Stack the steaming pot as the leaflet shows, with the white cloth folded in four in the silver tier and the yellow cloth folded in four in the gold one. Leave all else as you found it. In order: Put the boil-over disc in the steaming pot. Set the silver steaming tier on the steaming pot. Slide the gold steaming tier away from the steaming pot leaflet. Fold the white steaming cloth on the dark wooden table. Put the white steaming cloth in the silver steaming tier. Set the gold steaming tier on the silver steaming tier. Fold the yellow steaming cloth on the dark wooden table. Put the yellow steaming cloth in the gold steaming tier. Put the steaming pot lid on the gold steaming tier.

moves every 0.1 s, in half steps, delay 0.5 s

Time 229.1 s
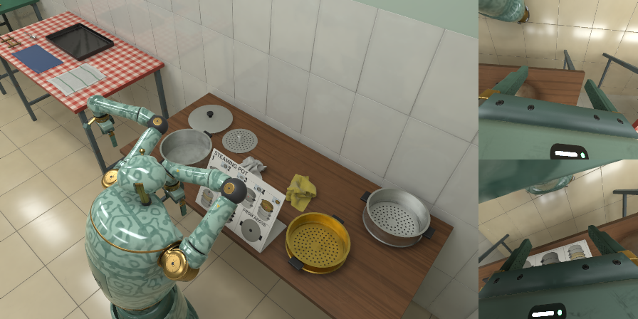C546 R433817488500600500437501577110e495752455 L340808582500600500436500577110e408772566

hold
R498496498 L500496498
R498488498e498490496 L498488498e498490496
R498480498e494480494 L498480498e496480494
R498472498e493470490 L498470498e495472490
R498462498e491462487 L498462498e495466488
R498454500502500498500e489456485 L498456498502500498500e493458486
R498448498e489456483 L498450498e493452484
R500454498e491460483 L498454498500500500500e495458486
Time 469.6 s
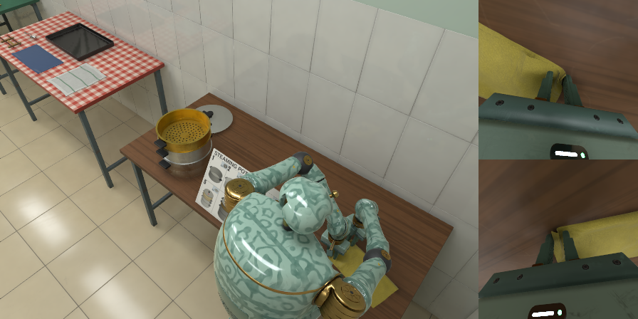C546 R623864470486598487554496416019e619793409 L599865456503600498426504567022e562767502

hold
R503508496500500500490
hold
R503506496
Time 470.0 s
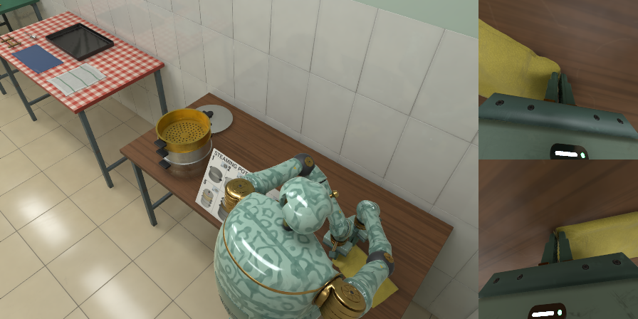C546 R624864469487598487554496416006e621794407 L602865455503600497426504567004e563768501

R503498496 L500496498500502498500
R503484496 L500482498503506496500
R500454498 L500454500507514493495
R498428498 L498426500511520489500
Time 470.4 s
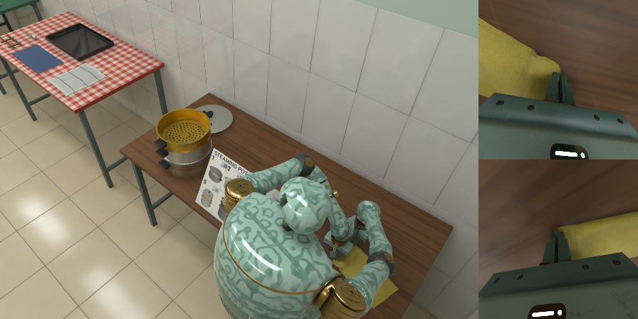C546 R625864468487598487554496416003e621794406 L602865454503600497426504567004e563768500

R498412498502502502500 L498410500514524486500
R498404498 L498404500514528486500
R499398496500506502500 L498400502511526489500
R499398494500512502500 L494400503507522495500
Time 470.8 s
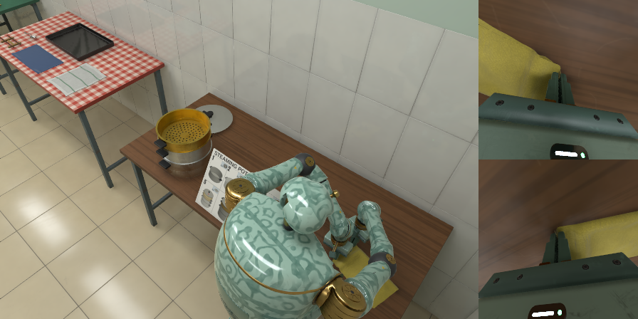C546 R625863468487598487554496416003e623794405 L602863454505600498427505569003e563766501

R499396492500514502500 L492398503502520498500
R497398490498516500500 L492400503500518500500
R497396490498518500500 L493400505500518502500
R497398490500518502500 L491402505500518502500
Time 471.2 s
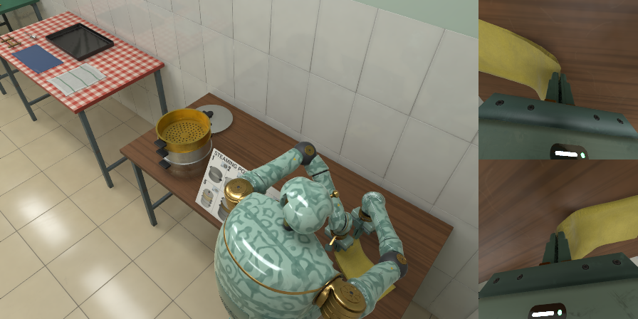C546 R625845468486598488554497416003e629786402 L602844454515599506442505581002e562751502

R498408486500522502500 L491410505500522500500
R498420482500530500500 L491420509500530500500
R497436479500538500500 L490436513500538500500
R497446477498544502500 L492448517500544500500
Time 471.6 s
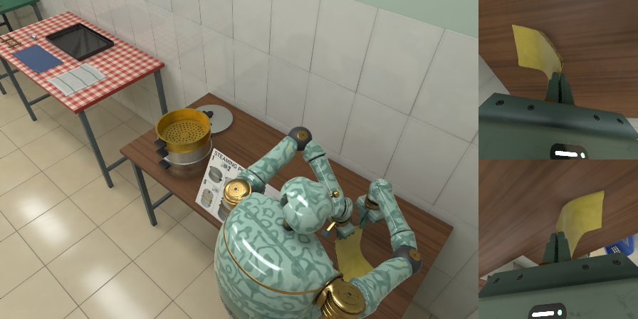C546 R625822466485598490545497411003e636773400 L601822455520598506455504589002e555734505

R493452475498546502500 L492456517502546500500
R491454475500548500500 L494456517502546500500
R490454472500548500500 L496454516500548500500
R488454472500548502500 L498454516500548500500
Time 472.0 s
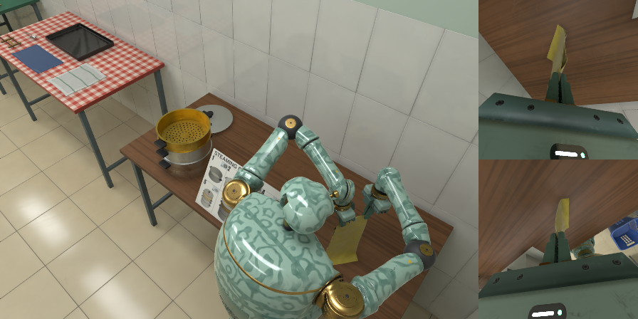C546 R624802463483598493528498404003e640759396 L599802456520598502472504596002e546724509

R487454476500548502500 L500456516500548500500
R485454476500548500500 L502456516500548500500
R483454476500548500500 L502456514500548500500
R481452477500546502500 L504454513500548498500
